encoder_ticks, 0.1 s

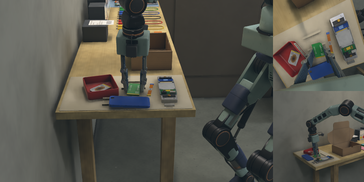R joints -13 57 -25 66 15 65 -62, 642 -39 27, -7 -12 -99, -79 61 -2, 39. Torso joints 291. Camera 1170 873 524, -45 -77 -44, -86 51 -1
1902,2691,1760,2794,2220,2793,1348,39,291

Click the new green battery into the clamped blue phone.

1903,2686,1759,2793,2219,2798,1348,31,291
